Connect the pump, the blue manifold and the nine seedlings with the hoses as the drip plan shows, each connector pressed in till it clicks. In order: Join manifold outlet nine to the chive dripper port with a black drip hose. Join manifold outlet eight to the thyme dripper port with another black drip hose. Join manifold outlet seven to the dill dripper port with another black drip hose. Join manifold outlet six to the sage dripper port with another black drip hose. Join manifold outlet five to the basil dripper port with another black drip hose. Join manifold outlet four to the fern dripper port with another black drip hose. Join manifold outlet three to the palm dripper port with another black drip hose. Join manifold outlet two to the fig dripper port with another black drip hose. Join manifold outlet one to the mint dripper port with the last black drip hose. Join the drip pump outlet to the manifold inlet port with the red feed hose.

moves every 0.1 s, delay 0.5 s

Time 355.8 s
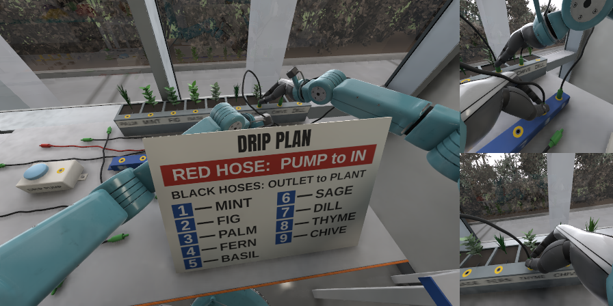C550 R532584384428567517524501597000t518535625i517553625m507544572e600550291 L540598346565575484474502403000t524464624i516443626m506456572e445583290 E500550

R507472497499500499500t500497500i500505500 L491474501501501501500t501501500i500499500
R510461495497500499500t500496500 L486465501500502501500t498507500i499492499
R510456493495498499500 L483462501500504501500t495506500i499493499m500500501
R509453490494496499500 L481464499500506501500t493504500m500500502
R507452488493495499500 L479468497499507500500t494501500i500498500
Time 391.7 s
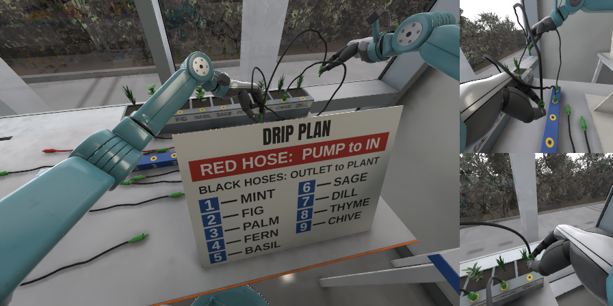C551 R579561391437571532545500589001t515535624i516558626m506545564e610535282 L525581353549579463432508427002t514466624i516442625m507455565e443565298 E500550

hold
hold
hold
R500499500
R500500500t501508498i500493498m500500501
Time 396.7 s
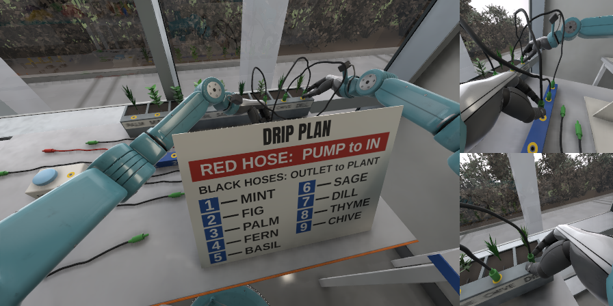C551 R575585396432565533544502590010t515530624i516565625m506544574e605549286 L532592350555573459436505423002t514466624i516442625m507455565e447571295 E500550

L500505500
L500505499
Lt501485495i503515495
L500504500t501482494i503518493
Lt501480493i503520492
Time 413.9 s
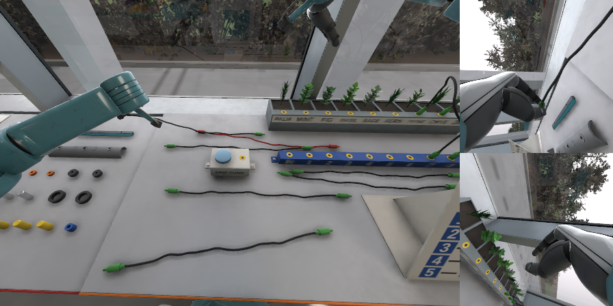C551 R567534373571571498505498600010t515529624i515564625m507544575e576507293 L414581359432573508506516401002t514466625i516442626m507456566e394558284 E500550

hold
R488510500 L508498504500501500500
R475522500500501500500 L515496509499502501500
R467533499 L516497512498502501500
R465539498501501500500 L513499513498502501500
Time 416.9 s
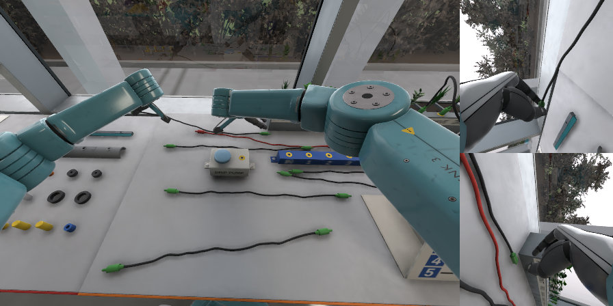C551 R532598366571571497509496600010t515529624i515564625m507544575e552543301 L418588373430571505496504400002t515465625i516441626m507456566e404558291 E500550

Re501504499 Lt500493498
R500502500
Rt502500500
Rt502503500i500497500
Rt502505500i500495500
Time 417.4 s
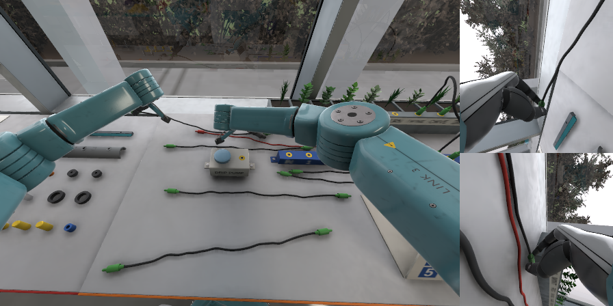C551 R532608365571571496510496599010t515529624i515564625m507544575e551551300 L418589373430571505496504400002t515465625i516441626m507456566e404558291 E500550

hold
Rt502505500i501494500
Rt502504500i501494500
Rt502504500i501493500
Rt502503499i501495498
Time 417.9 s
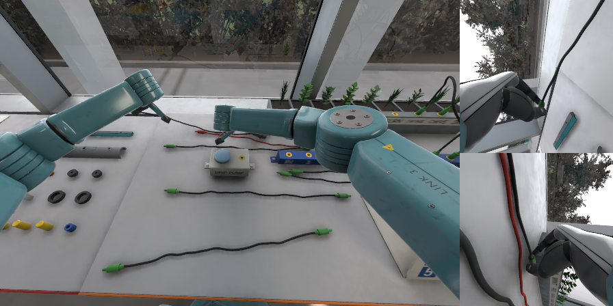C551 R532609365571571496510496599010t513529624i515564625m507544575e551552300 L418589373430571505496504400002t515465625i516441626m507456566e404558291 E500550

Rt502509497i502489496m500500497
Rt503515495i503484493
Rt503516495m500500497
Rt503516495i503484494m500500497
Rm500500497
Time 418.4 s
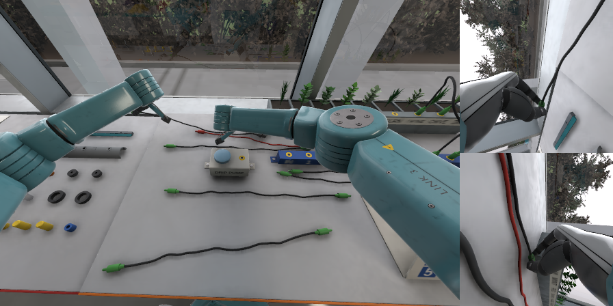C551 R532608365571570496510496599003t514533625i515559627m507544575e551552300 L418589373430571505496504400002t515465625i516441626m507456566e404558291 E500550

Rm500500497
hold
Rm500500497
hold
R497495500499500501500t502514495i502485494m500500497 L503494500
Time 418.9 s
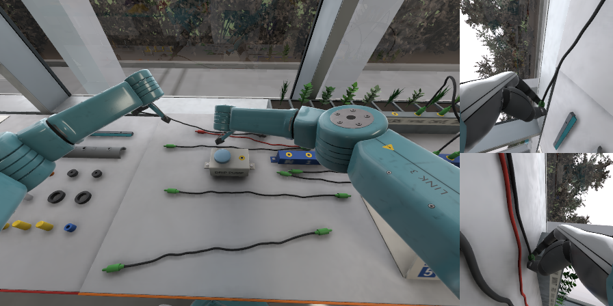C551 R532608365571570496510496599001t514535624i516558626m507544570e551552300 L418589373430571505496504400002t515465625i516441626m507456566e404558291 E500550

R493482500500501503500i502486495m500500497 L510482500499501498500
R489468502501503505500t502511497i502488496 L521475498499503495500
R489462503502506508500t501507498i501493498m500501498 L533476495499504491500
R490466504502509511500t501505499i501494498 L542486494500505488500t499493498i501508498e510494507
R495474505503511513500t501506498m500500501 L546498493499506486500
R498480505504511513500 L547505491499507486500
R501481506505510513500 L546506490498507485500
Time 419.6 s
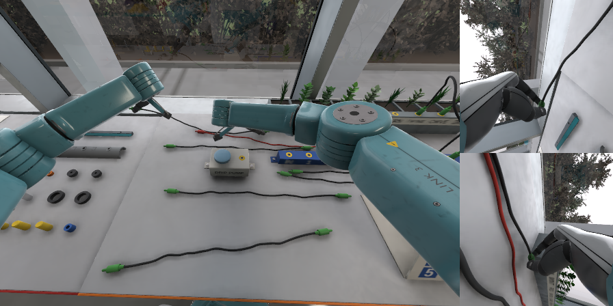C551 R530603365569572495511496599001t514534624i516558626m507544565e551550300 L421584373431572505496503400002t515465625i516441626m507456566e405557292 E500550

R503482505506509513500 L545505489497507484500
R505482505506508513500 L544503488496507484500
R506482505507508514500 L543501487495507485500
R506482505507507514500 L541500487495507485500e510504502
R507482505507507514500 L539499487495506485500
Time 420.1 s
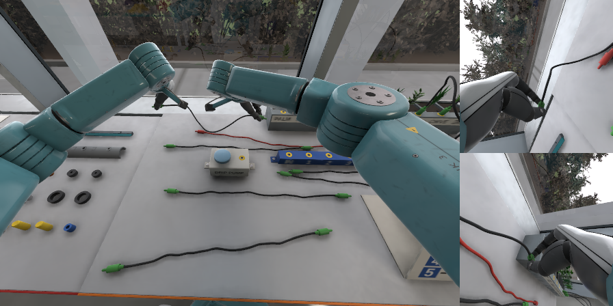C551 R526589367551586490529495596003t514534624i516558626m507545565e550543301 L444581369450586511486504401002t513465625i515441627m507456566e410556295 E500550

R507483505507506513500 L538499487495506485500
R506488503506504509500m500500501 L529499490496504488500
R503494501503502504500 L514499495498502494500
hold
hold
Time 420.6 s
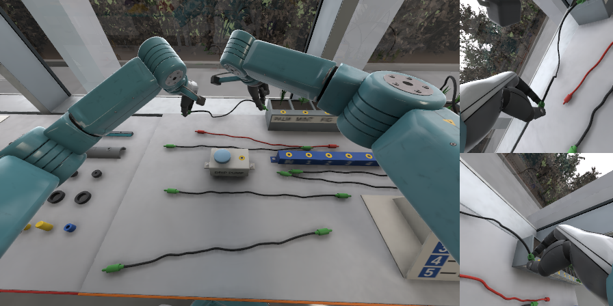C551 R528580370527596495544492590003t515534624i516558626m507545565e558539302 L468582363477597508474502403002t513465625i515441627m507456566e416560296 E500550

hold
hold
hold
R500501500
R501501500
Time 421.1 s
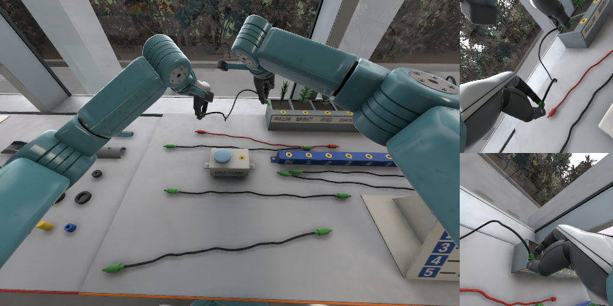C551 R530576372516599501549491587003t515534624i516558626m507545566e565538302 L478582359491600504469501405002t513465625i515441627m507456566e419562296 E500550

hold
hold
Lt502493498
hold
hold
Re501495500
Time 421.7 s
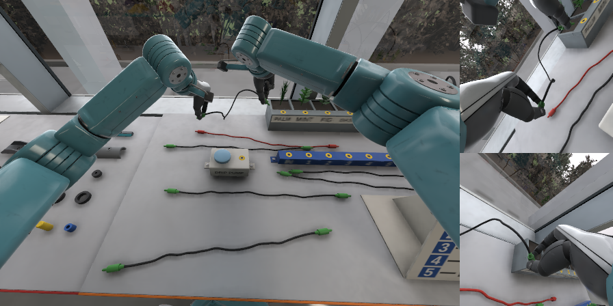C551 R530576372516599501549491587002t515534624i516558626m507545566e565538302 L478582359491600504469501405002t513465625i515441627m507456566e419562296 E500550

Re502485499
Re502477498 L500500500
Re500473497
R500500500500500501500t499507498i501493498e498474497
Re496474496
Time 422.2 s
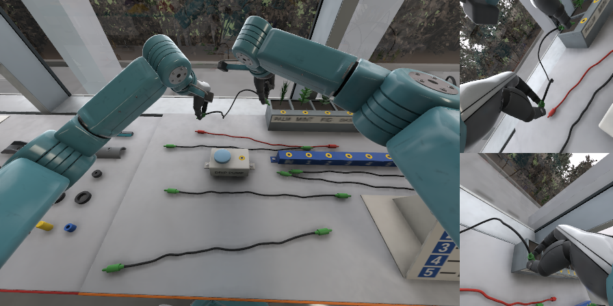C551 R530576372516599501549491587003t515534624i516558626m507545566e565538302 L478582359491600504469501405002t514465625i515441627m507456566e419562296 E500550

Rt499506499i501494499e493475496
Rt500507498i501492498e491476495
Rt501506499i501494498e490477494
Rt502503499i501496498e487478494
Rt502503500i501497499e485479493 Le499500500
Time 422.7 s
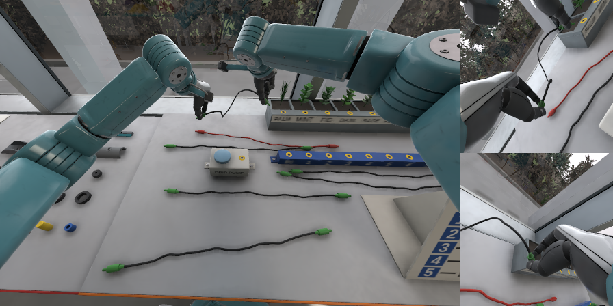C551 R530576372516599501549491587002t514534624i516558626m507545566e565527301 L478582359491600504469501405002t514465625i515441627m507456566e419562296 E500550

Rt501499502i500500502m499499509e484480492
Rt500500502
Rt500502501i500498501e494495498
hold
Rt501506498i501493498m500500499
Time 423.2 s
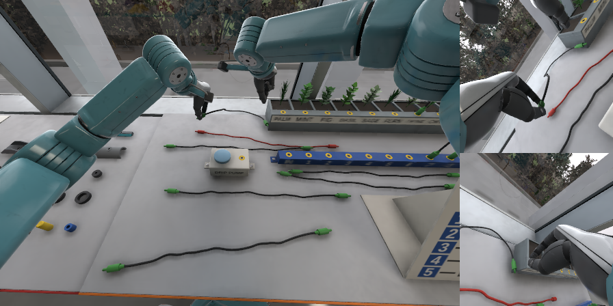C551 R530576372515599501549492587000t515539623i517552624m507545566e560515298 L478582359491600504469501405002t514465625i515441627m507456566e419562296 E500550

R500498500m500500497
Ri500495498
Rm500500497 B500499500
Rt500505499i500497499m500500497 B500496500
Rt500504499i500501500m500500499 B500500500
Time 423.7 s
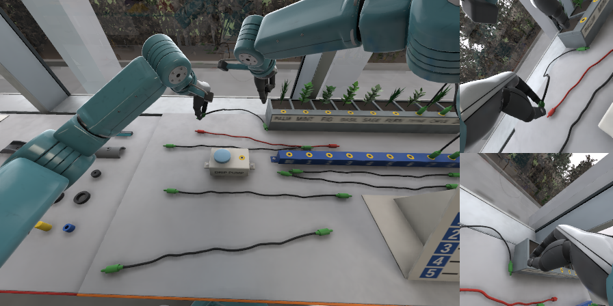C551 R530575371515599501549492587000t515539625i517552626m506544574e555508295 L478581358491600504469501405002t514465625i515441627m507456566e419562296 E500550

Rm500500501
Rt500504499i500501500m500500503
Ri500501500
Rt500503499m500500502
Ri500502500
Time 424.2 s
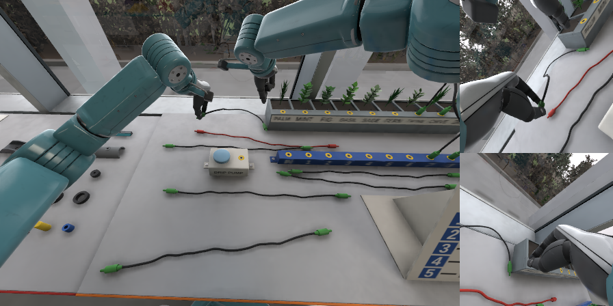C551 R530575372515599501549492587000t515538625i517549625m506544570e555508295 L478581359491600504469501405002t514465625i515441627m507456566e419562296 E500550

Rm500500501
hold
Ri500501500
hold
hold
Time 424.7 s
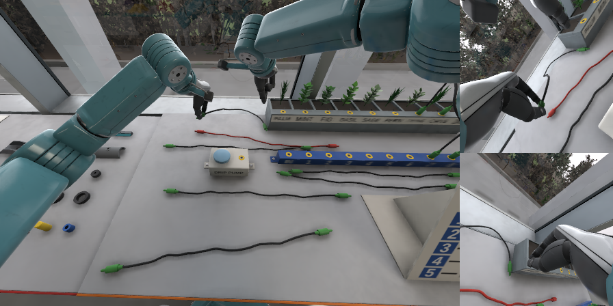C551 R530575372515599501549492587000t514538625i517550625m506544573e555508295 L478581359491600504469501405002t514465625i515441627m507456566e419562296 E500550

hold
hold
Lt500493498i502509497
hold
Ri500502500
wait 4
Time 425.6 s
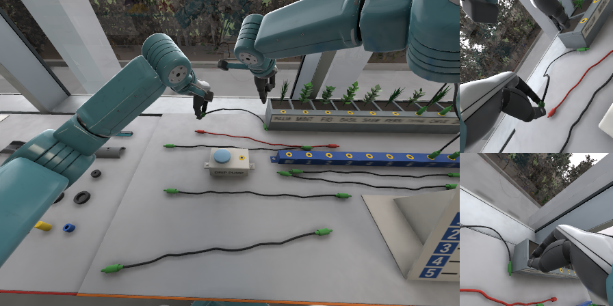C551 R530575372515599501549492587000t514538625i517550625m506544573e555508295 L478581359491600504469501405002t514465625i516441627m507456566e419562296 E500550

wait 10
Rt500503499
Ri500502500
hold
hold
hold
Lt502493498i501507498
hold
hold
hold
hold
hold
hold
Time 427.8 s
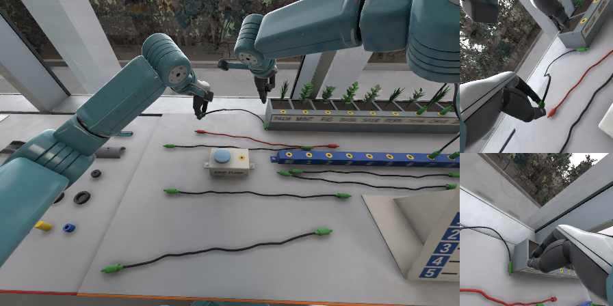C551 R530575372515599501549492587000t514538625i518550625m506544573e555508295 L478581359491600504469501405002t514466625i516442626m507456566e419562296 E500550

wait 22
Ri500503501
hold
Ri500501500m500500499
R501499500500497499500 L499500500
R504496501500490498500t500497499i499505500m501500500e515498500 L497500501501498502500
R507493502500485497500t500490500i498514501m500500501e523498500 L495500502502497504500
R508492502500482497500t501488500i498521502e528500500 L495500502502497504500
R507491502500482497500i499513499m500500501e529500498 L494500502502497504500
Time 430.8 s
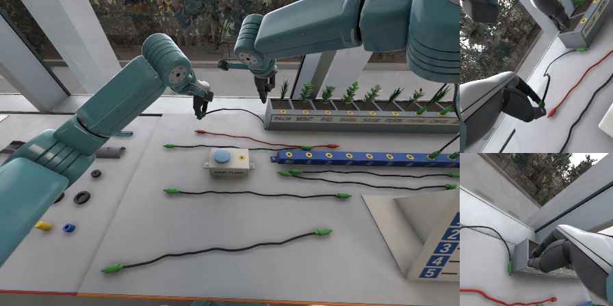C551 R530575372515599501549492587000t514539625i518552626m506544573e555508295 L478581359491600504469501405002t515466625i516442626m507456566e419562296 E500550

R508491502501482498500t500496500e530500497 L493499502502497503500
R509491502501482498500i499500499e529501496 L493499502502496503500
R508492502501481497500e527501495 L494501502501496503500
R508492502501481497500t500501500e524499494 L494501503501497504500
R507493502502482497500 L492500503502497504500
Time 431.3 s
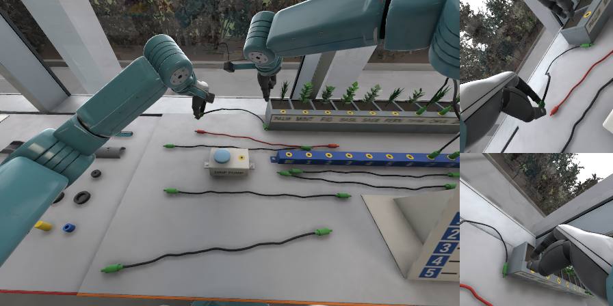C551 R532573372519598504531490594006t514531624i516561627m506544574e564508295 L476581359487599506473502404002t515466625i516442626m507456566e419561296 E500550

R507494502502482497500 L491500502502497504500
R507496502502482497500 L489501503502496504500
R507497501502483497500 L488501503502496504500
R505500501502483496500 L487501504502496505500
R503503501503482495500 L484501504501496505500
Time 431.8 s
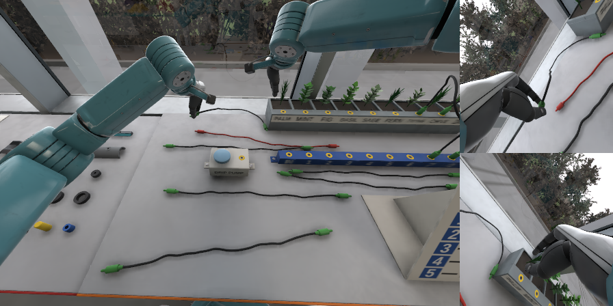C551 R536568374521597513497488599013t515527624i515567626m506544574e578508292 L472581361480598508478503402002t515466625i516442626m507456566e419560296 E500550

R501507501504483495500e511503496 L480502505501495506500
R499513500505484494500 L476502506502495508500
R495521500506485493500t500501500 L468503507503494510500
R491530499507488491500 L461505509503494511500
R487537499507494489500 L455508511502493513500
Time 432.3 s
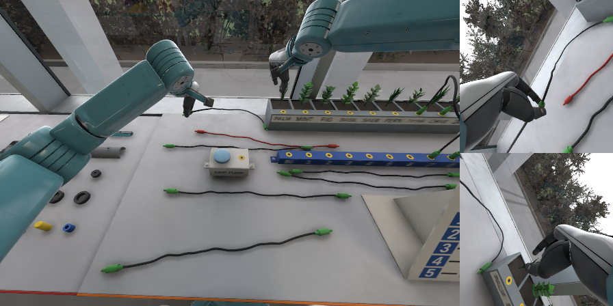C551 R540566375522595524465485592012t515528624i515567626m506544574e588509290 L466581362472596510485506401002t515466625i516442626m507456566e418560296 E500550

R485539499507501489500 L454509512501494513500e487496495
R487533500506508490500 L458509513501495512500e489496496
R490523501505514492500 L465509512501497510500e492498497
R493516502503517493500 L473509510500498507500
R496512503502518494500 L478508509500499506500
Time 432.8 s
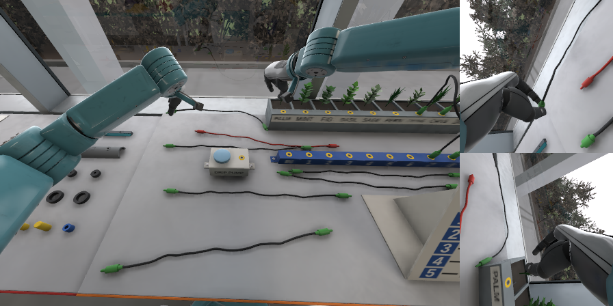C551 R538574375525589539439483577011t515529624i515567626m506544574e591513290 L451583366457590510494508400002t515466625i516442626m507456566e413559295 E500550

R498508503501518495500e471514508 L483508507500499505500
R498505503500518495500e475518506 L486508507500500504500
R498504503499518496500e474521506 L487507507500500504500
R499505504499518496500e470521505 L487509507499500504500
R499506504499518495500e467518501 L488509507500500504500
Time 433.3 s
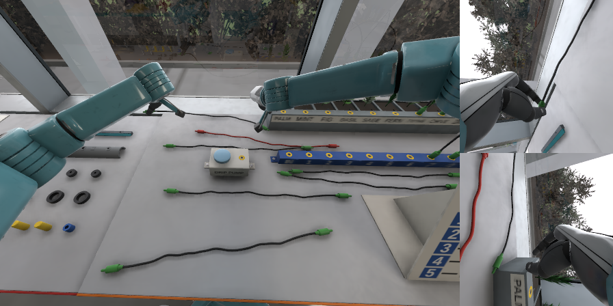C551 R533589376546579541449486585010t515530624i515567626m506544574e578522298 L430587372440580507500509400002t515466625i516442626m507456566e408558293 E500550

R499508503499516495500e465520500 L489512506500501503500
R499514503499514496500e467526498 L490518505500500503500
R499516502500511497500e473526497 L492518504500500503500
R500510500500505498500 L496511502500500502500
R500503500500501499500
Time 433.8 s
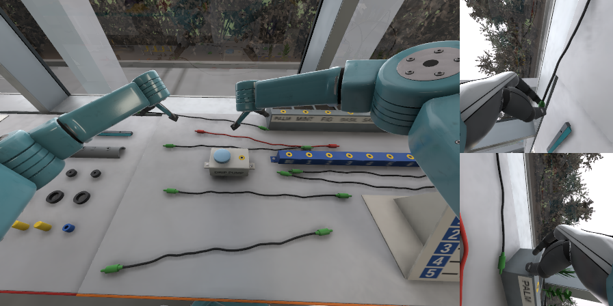C551 R533593377563575522478490597011t515529624i515567626m506544574e563532301 L421591376433574505501508400002t515466625i517442626m507456566e408559293 E500550

hold
L501500500
hold
hold
hold
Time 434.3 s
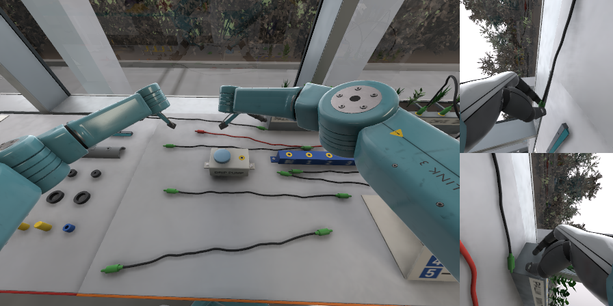C551 R533598377570571505500492600011t515529624i515567626m506544574e548543301 L417598379429571505500508400002t515466625i517442626m507456566e409561292 E500550

B500506498
B500520494
B500533490
R497499500 B500538489
B500532491
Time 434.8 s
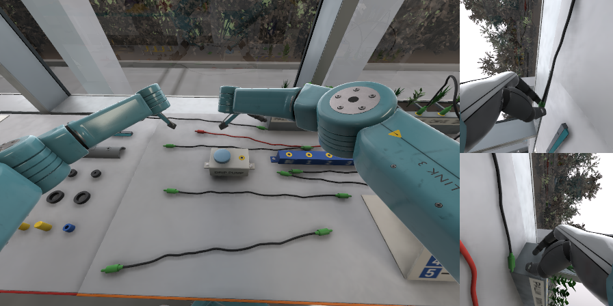C551 R533599377571571505500492600011t515529624i515567626m506544574e548543301 L417598379429571505500508400002t515466625i517442626m507456566e409562292 E500550

B500517495
hold
hold
hold
hold
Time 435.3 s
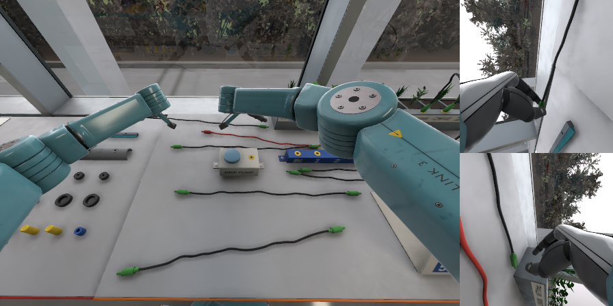C551 R533598378571571506500492600011t515529624i515567626m506544574e549543301 L417599379429571505500508400002t515466625i517442626m507456566e409561292 E500550

hold
hold
L500510500
L499520500
L499521500
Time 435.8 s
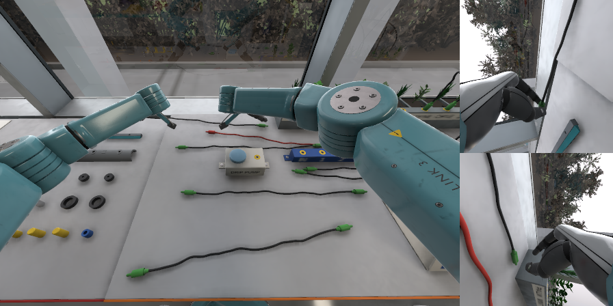C551 R533598378571571506500492600011t515529624i515567626m506544574e548543301 L417598379429571505500508400002t515466625i517442626m507456566e408561292 E500550

L500515500
L501510500
L500507500
hold
hold
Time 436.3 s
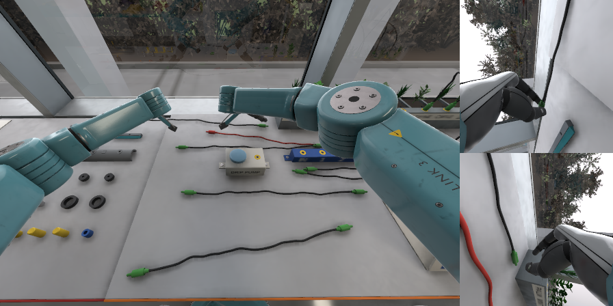C551 R533598378571571506500492600011t515529624i515567626m506544574e548543301 L417602379429571505500508400002t515466625i517442626m507456566e409563292 E500550

hold
hold
hold
hold
hold
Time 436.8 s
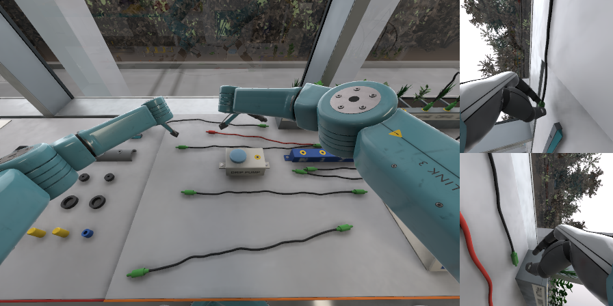C551 R533598378571571506500492600011t515529624i515567626m506544574e548543301 L416608379429571505500508400002t515466625i517442626m507456566e410566292 E500550

hold
hold
hold
L500505504
L500509507
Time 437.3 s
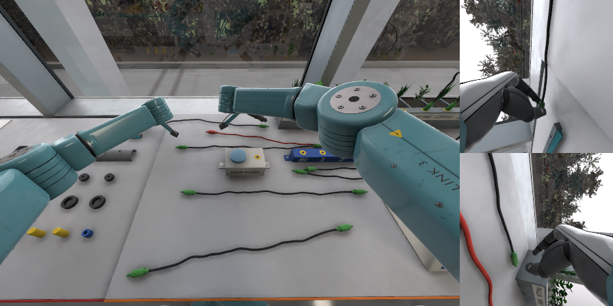C551 R533598378571571506500492600011t515529624i515567626m506544574e548543301 L417608379429571505500508400002t515466625i517442626m507456566e410566292 E500550

L500510505
L500508502
L500506500
L500504500
hold
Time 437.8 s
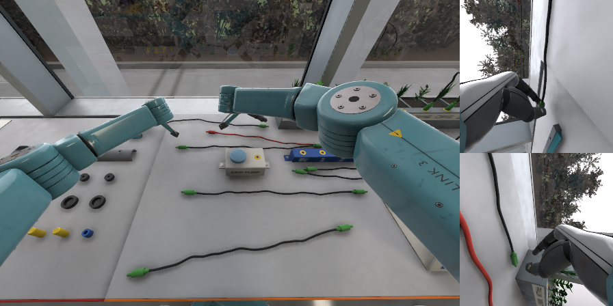C551 R533598378571571506500492600011t515529624i515567626m506544574e548543301 L416609380429571505500508400002t515466625i517442626m507456566e411566292 E500550

L500501500
hold
hold
hold
Li500506498
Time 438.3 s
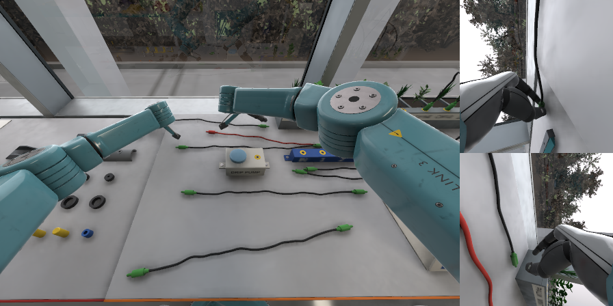C551 R533598378571571506500492600011t515529624i515567626m506544574e548543301 L416612381429571505500508400002t515466625i517442626m507456566e413567292 E500550

Lt500497499i500503499
Lt500501500i500499500
hold
Lt500502500i500498500
Lt500502500i500498500
